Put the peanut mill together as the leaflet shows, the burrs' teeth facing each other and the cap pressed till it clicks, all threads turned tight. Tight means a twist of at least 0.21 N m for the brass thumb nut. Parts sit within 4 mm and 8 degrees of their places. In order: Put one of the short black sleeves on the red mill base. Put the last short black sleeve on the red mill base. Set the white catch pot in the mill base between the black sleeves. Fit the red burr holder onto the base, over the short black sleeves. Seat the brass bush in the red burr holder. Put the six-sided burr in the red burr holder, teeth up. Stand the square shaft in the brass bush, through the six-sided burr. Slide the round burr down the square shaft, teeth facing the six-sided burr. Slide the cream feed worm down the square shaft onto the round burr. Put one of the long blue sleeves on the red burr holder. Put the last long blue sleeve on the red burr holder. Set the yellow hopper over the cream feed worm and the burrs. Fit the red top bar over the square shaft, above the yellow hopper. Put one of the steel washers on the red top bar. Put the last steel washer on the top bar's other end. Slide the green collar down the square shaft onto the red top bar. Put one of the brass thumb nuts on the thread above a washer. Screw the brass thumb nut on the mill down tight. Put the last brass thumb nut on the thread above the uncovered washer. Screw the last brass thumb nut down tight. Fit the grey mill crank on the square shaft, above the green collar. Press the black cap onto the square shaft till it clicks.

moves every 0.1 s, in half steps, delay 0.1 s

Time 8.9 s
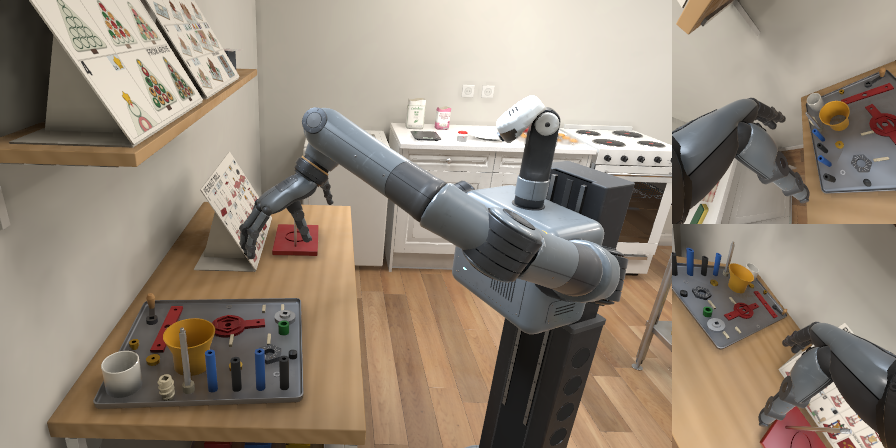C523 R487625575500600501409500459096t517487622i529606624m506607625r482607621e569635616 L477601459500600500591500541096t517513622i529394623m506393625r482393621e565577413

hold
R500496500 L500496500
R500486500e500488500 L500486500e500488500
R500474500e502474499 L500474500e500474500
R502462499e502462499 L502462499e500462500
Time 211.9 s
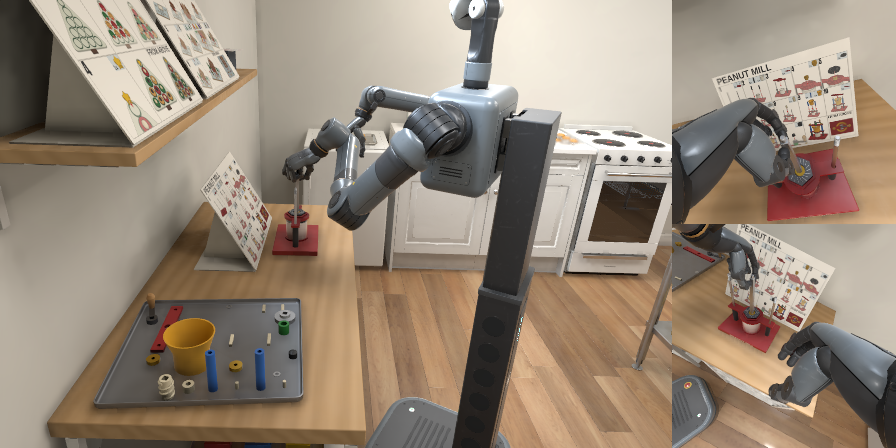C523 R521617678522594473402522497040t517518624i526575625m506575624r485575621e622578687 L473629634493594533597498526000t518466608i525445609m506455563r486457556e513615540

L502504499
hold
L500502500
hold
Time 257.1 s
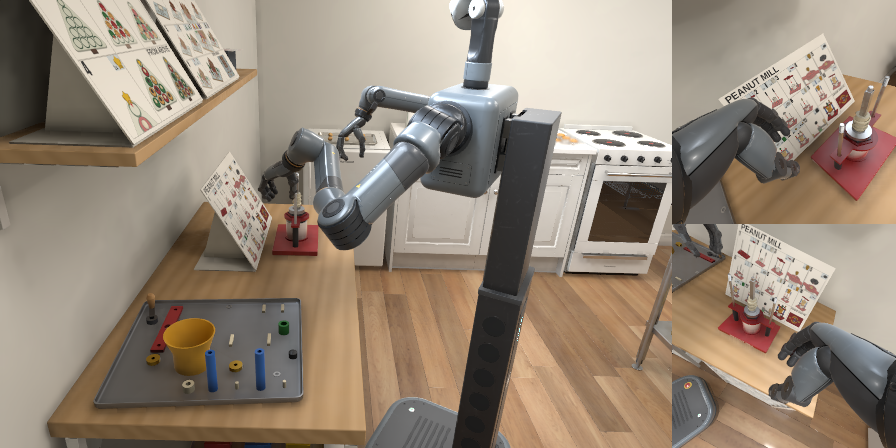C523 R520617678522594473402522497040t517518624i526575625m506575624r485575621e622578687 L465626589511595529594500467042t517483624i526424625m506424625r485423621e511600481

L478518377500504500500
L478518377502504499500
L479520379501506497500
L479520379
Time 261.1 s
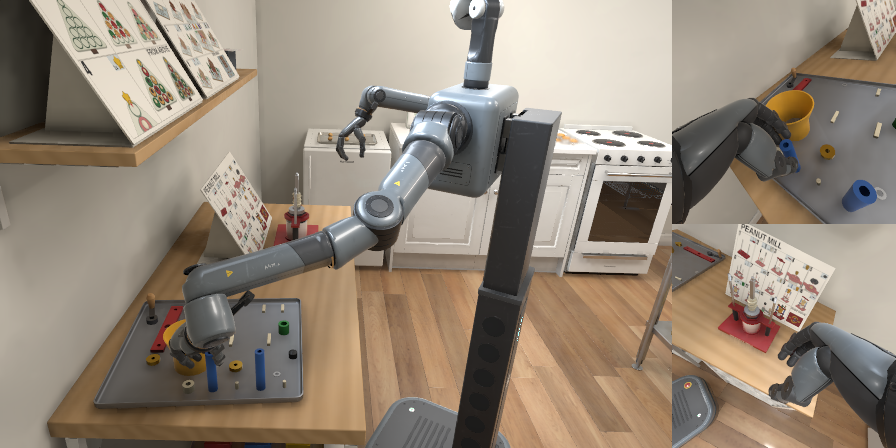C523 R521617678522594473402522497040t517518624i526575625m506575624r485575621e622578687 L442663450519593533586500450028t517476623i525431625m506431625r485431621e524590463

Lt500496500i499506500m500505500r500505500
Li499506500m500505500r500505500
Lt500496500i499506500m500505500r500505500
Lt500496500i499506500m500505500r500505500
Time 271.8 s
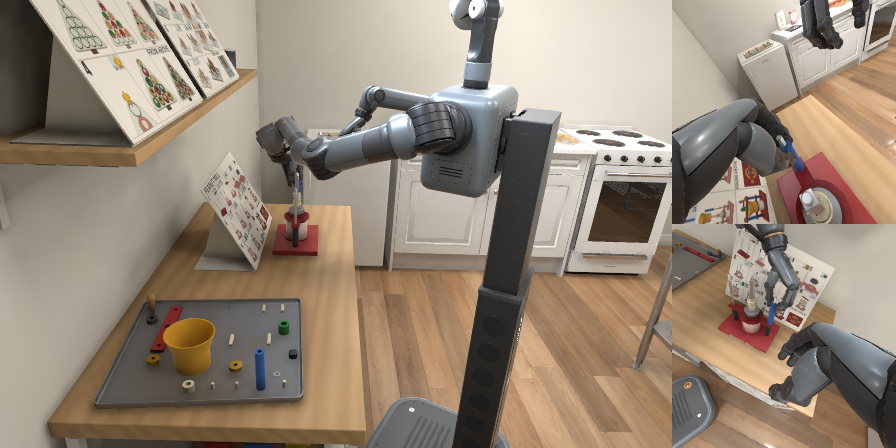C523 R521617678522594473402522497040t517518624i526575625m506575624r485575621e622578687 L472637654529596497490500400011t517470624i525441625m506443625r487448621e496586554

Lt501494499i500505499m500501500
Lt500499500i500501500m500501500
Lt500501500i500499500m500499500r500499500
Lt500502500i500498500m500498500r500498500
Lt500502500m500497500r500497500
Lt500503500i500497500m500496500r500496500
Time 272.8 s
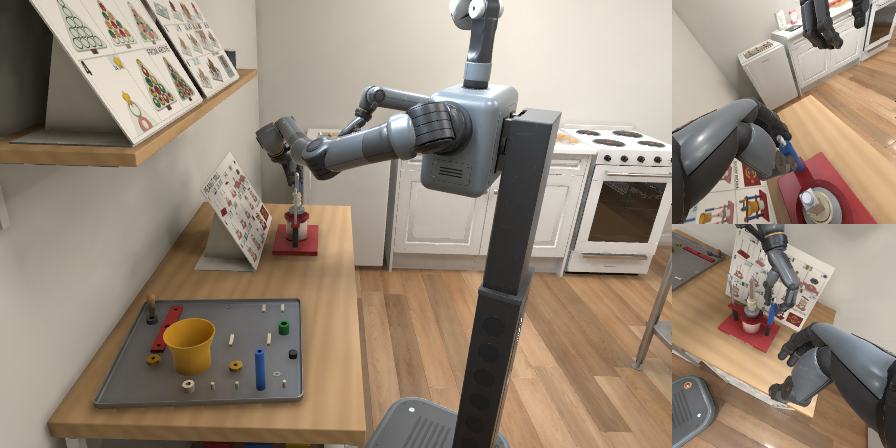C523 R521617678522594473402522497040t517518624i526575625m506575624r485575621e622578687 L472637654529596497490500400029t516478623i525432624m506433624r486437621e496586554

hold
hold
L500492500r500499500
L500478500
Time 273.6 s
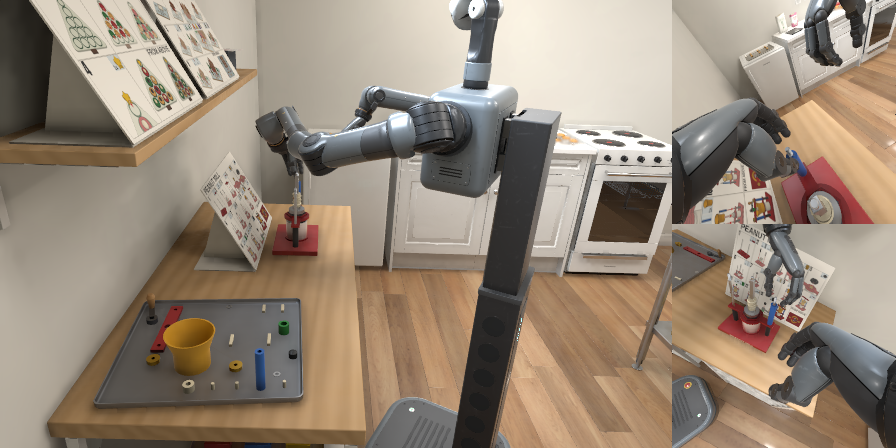C523 R520617678522594473402522497040t517518624i526575625m506575624r485575621e622578687 L472625654529596497490500400035t517479624i526428624m506428625r485428621e493582552

L498420436499492498500
L496468402499488498500
L495506381501486497500e487530372
L493522375501486497500
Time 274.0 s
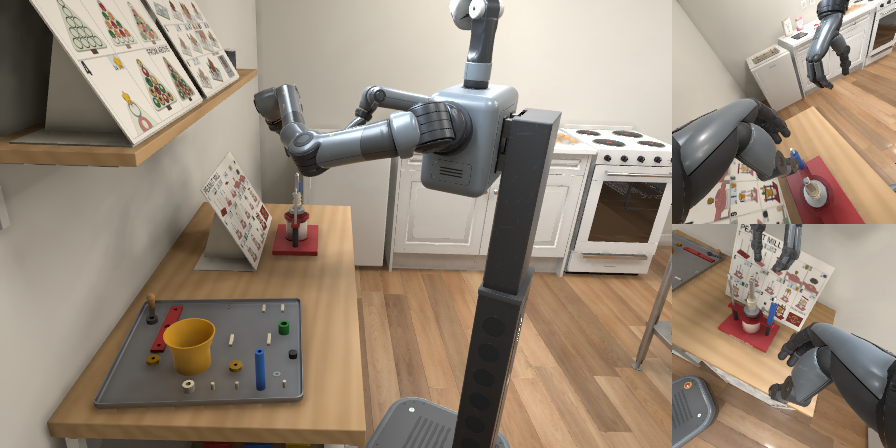C523 R521617679522594473402522497040t517518624i526575625m506575624r485575621e623578687 L472608641529596498496500400035t517479624i526428624m506428625r485428621e488581536

L496528378501486497500
L497530377500486496500
L498530379498486497500
L497528380499486498500
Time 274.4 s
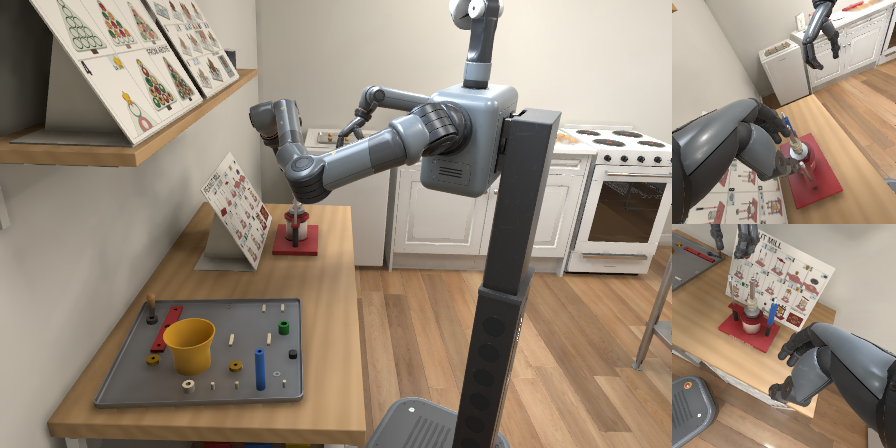C523 R520617678522594473402522497040t517518624i526575625m506575624r485575621e622578687 L470614611531595503509501400035t517479624i526428624m506428625r485428621e492587501

L496528378501486497500
L495530377500486496500
L495530377498486497500e558470399
L497528380499486498500e562460406
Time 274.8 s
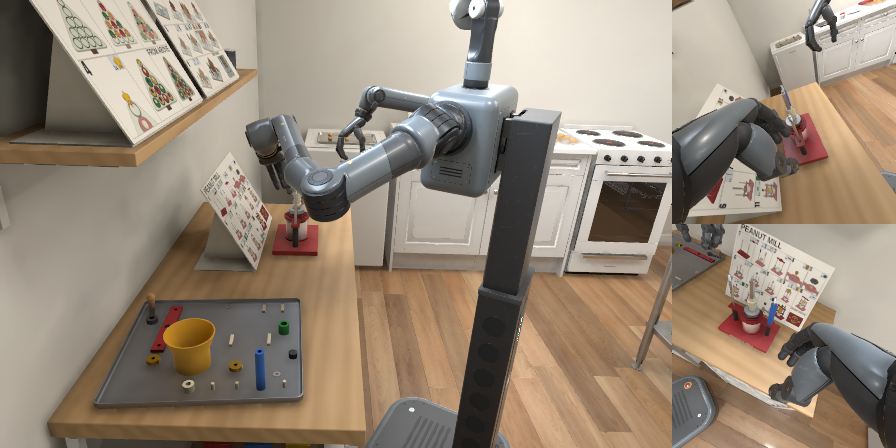C523 R520617678522594473402522497040t517518624i526575625m506575624r485575621e622578687 L469620584531595507520501402035t517479624i526428624m506428625r485428621e504583477

L497528380501486497500
L497530380501486497500
L497530380499486498500
L497528380499488498500
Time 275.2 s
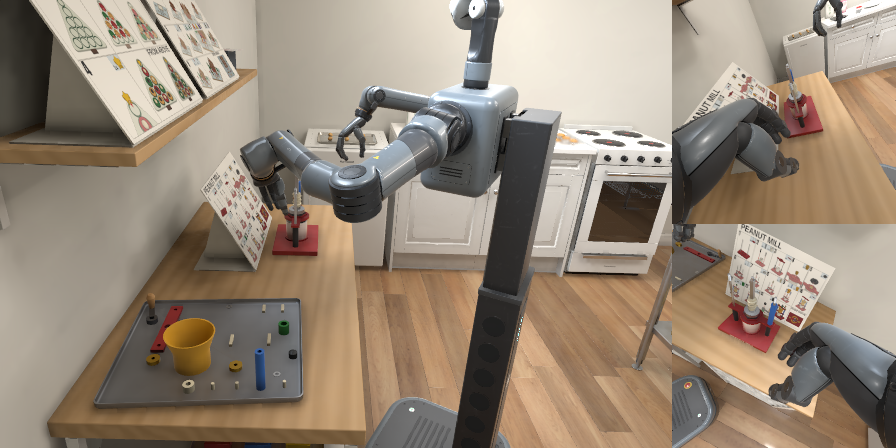C523 R521617678522594473402522497040t517518624i526575625m506575624r485575621e622578687 L468625561531594511530502405035t517479624i526428624m506428625r485428621e515576463

L495528381498488497500
L494528379498486497500
L494528379501486497500
L496528378501486497500
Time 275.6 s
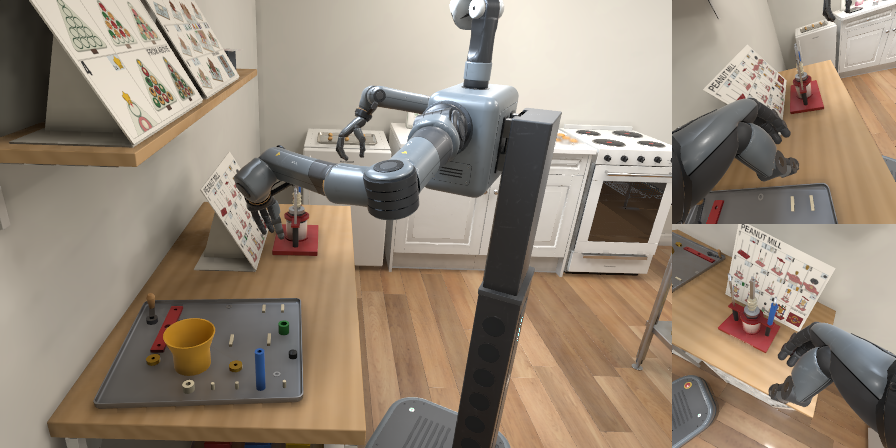C523 R521617678522594473402522497040t517518624i526575625m506575624r485575621e622578687 L467631535531594515540501408035t517479624i526428624m506428625r485428621e530571453

L496528378499484498500
L495528377499484498500e551510487
L495530377499486498500e540510492
L496530378498486497500e528512497
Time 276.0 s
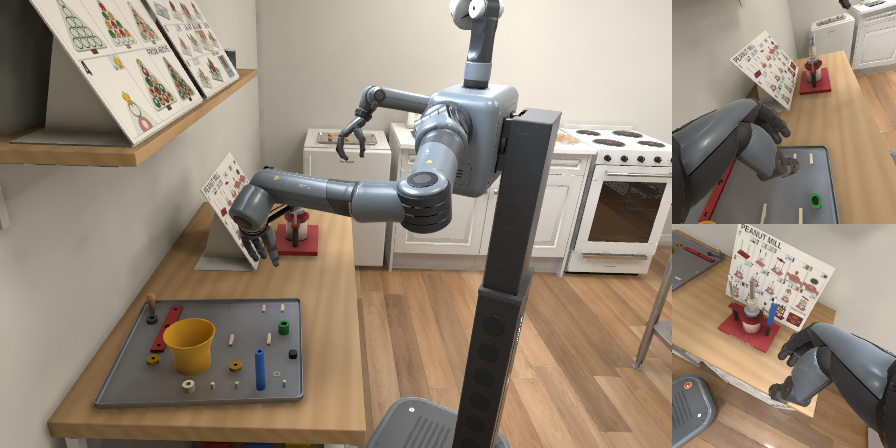C523 R521617678522594473402522497040t517518624i526575625m506575624r485575621e622578687 L466637508530594519550502413035t517479624i526428624m506428625r485428621e544575449

L496528378500486496500e521512499
L497528377501486497500e514512501
L496528378499484498500e504514502
L496528378499486498500e491514505
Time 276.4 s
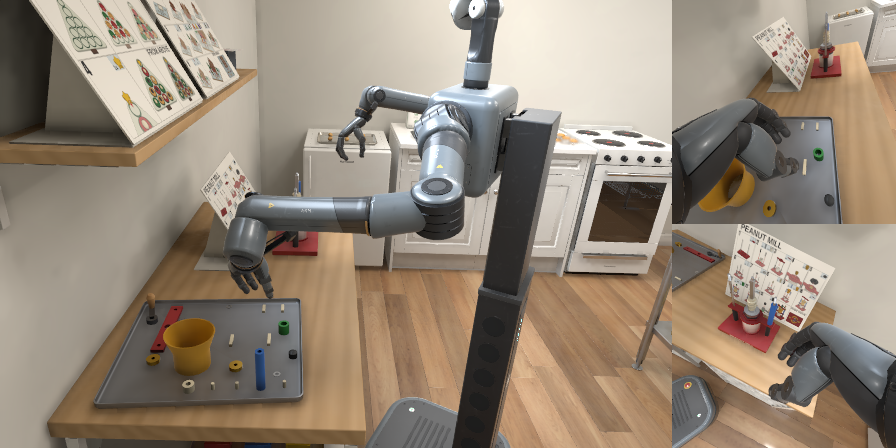C523 R521617678522594473402522497040t517518624i526575625m506575624r485575621e622578687 L465643482529593523559501419035t517479624i526428624m506428625r485428621e549578449

L497526384499486498500e483512506
L497524396499488498500
L497524419499490498500
L498528447
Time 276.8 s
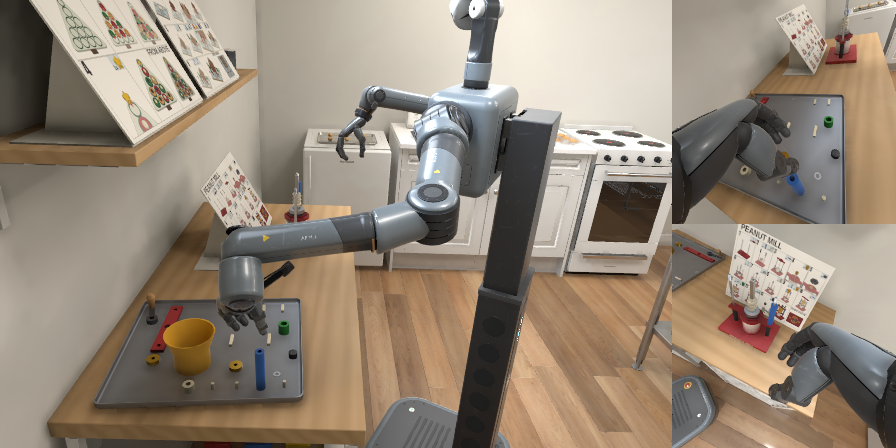C523 R521617678522594473402522497040t517518624i526575625m506575624r485575621e622578687 L465649457527593526567501426035t517479624i526428624m506428625r485428621e546581450

L499522475500496500500
L500510493
hold
hold
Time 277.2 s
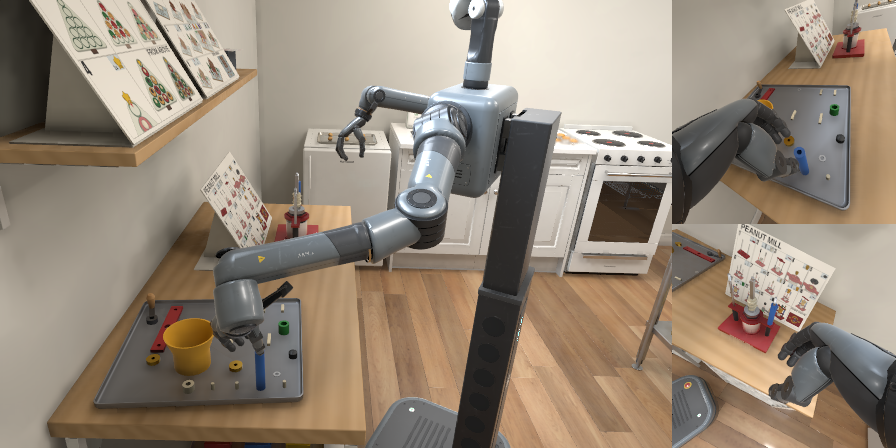C523 R520617678522594473402522497040t517518624i526575625m506575624r485575621e622578687 L464653450527592527570501429035t517479624i526428624m506428625r485428621e542583452

hold
L499500498
Le502522508
Le507542515
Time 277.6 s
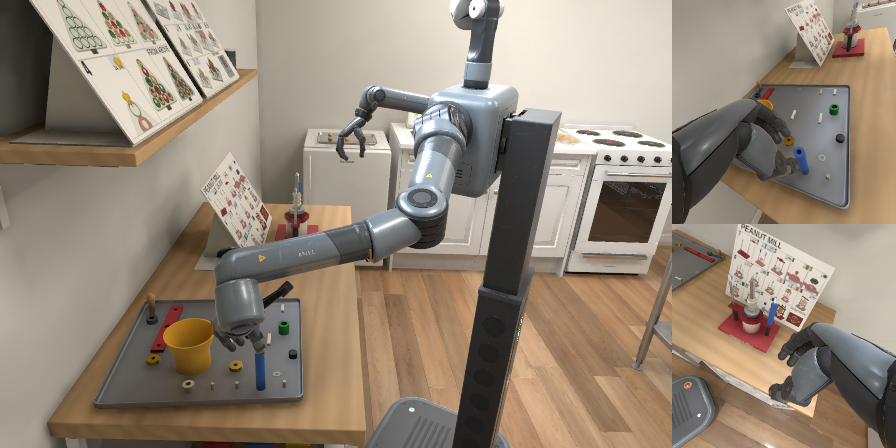C523 R521617678522594473402522497040t517518624i526575625m506575624r485575621e622578687 L464653449527593527570501429035t517479624i526428624m506428625r485428621e542583452

Le504544518
Le501532516
hold
hold
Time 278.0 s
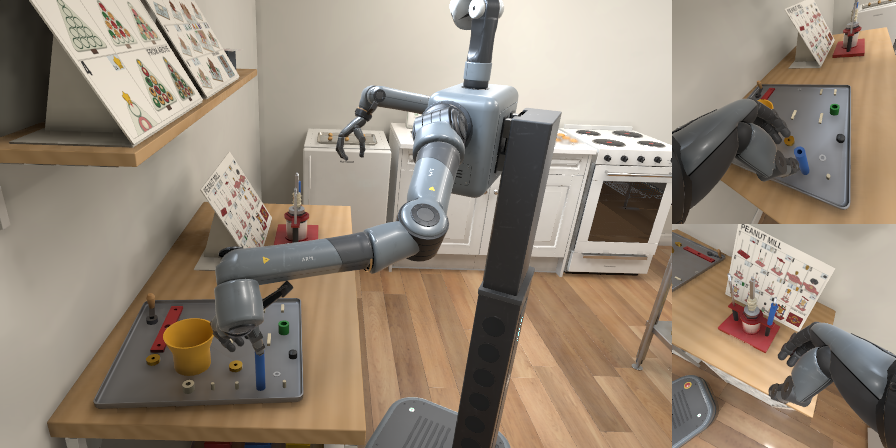C523 R521617678522594473402522497040t517518624i526575625m506575624r485575621e622578687 L464653450527593527570501429035t517479624i526428624m506428625r485428621e543592456

hold
L505508504
L510516508
L513522513
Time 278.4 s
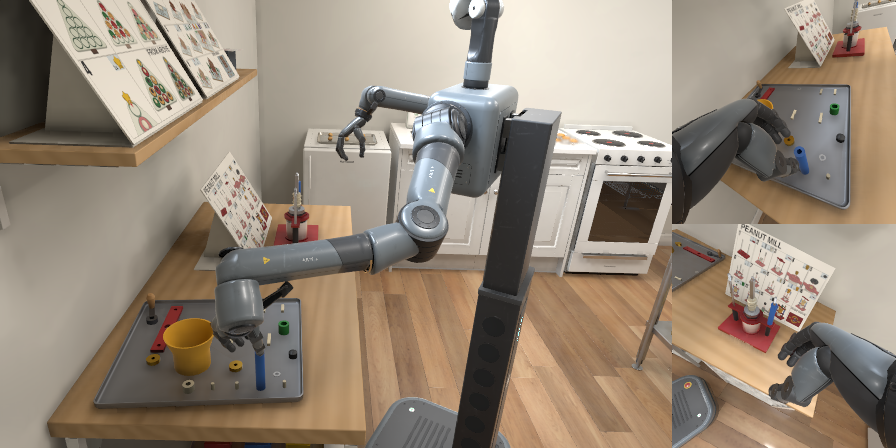C523 R520617678522594473402522497040t517518624i526575625m506575624r485575621e622578687 L465654450527593527570501428035t517479624i526428624m506428625r485428621e543592456

L513526513
L511528510499500498500
L504526507
L501520502
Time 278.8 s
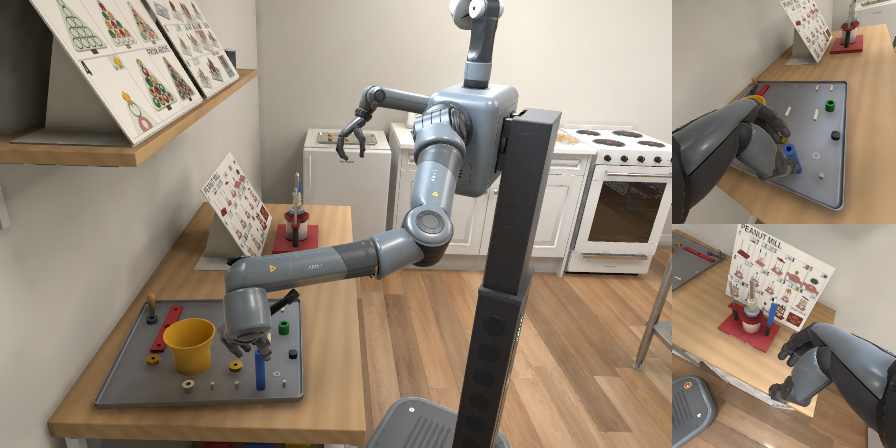C523 R521617678522594473402522497040t517518624i526575625m506575624r485575621e622578687 L467659452527592527570500428035t517479624i526428624m506428625r485428621e546595456

L500514500
hold
hold
hold
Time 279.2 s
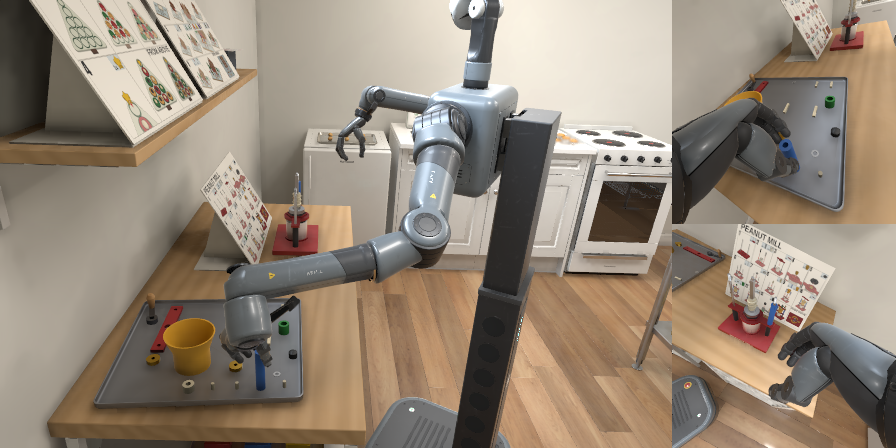C523 R520617678522594473402522497040t517518624i526575625m506575624r485575621e622578687 L467663453528592526570500428035t517479624i526428624m506428625r485428621e545596457

Lt500493500i500504501m500505500r500505500
hold
Li500504500m500506499r500505500
Lt500495500i499507500m500506500r500505500
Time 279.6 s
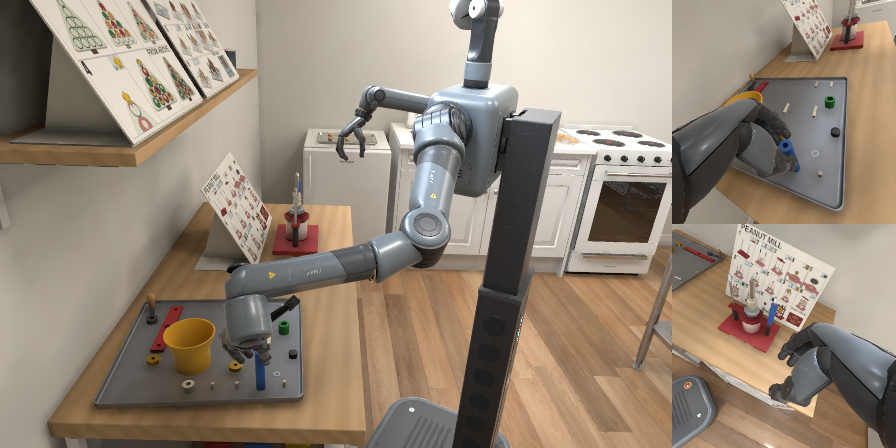C523 R521617678522594473402522497040t517518624i526575625m506575624r485575621e622578687 L467662453527592526570500428026t517473624i526431625m506432625r486432621e545596457

Lt500495500i499507500m500505500r500505500
Lt500495500m500505501r500505500
Lt500495500i499507500m500505500r500505500
Lt500499499i500502499m500506499r500505500
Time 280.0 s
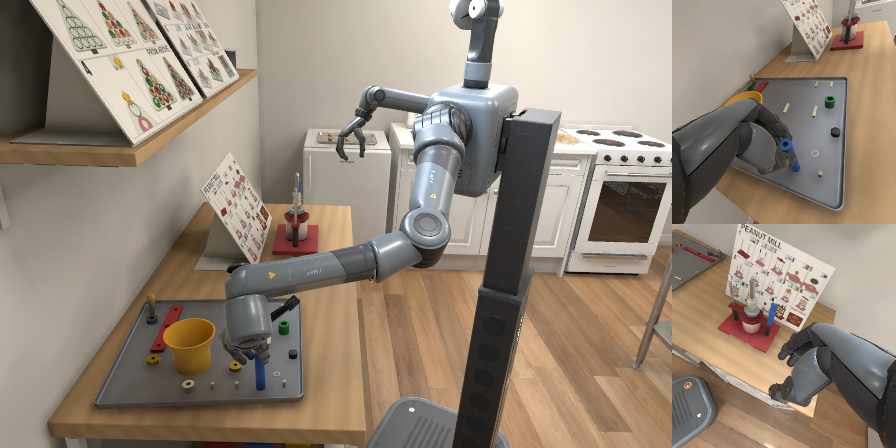C523 R521617678522594473402522497040t517518624i526575625m506575624r485575621e622578687 L467662453527592526570500428015t517469624i525437625m506438625r486437621e545596457

Lm500506499r500505500
Lt500493498i500505498m500501499r501507500
Lt501486496i499508498m500501499
Lt501484496i499509498
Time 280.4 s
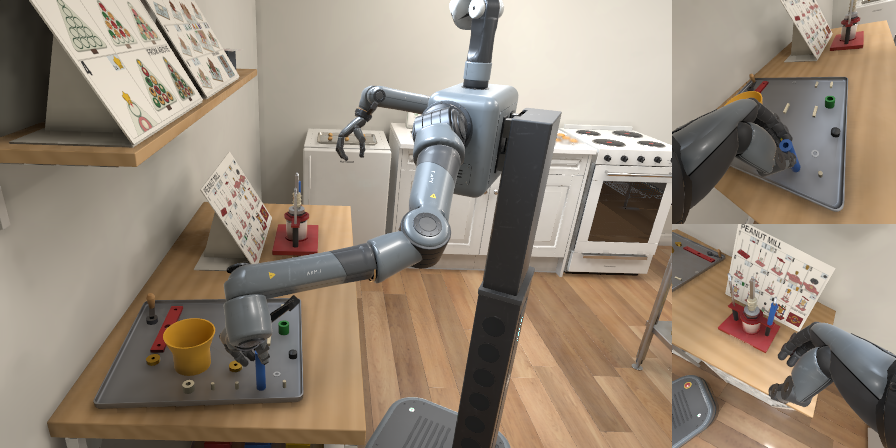C523 R520617678522594473402522497040t517518624i526575625m506575624r485575621e622578687 L467662453527592526570500428013t517469624i525439625m506441625r487444621e545596457

L500496500m500503499
L500490500t502487497
L500480500i499510497
L502470499t503488497
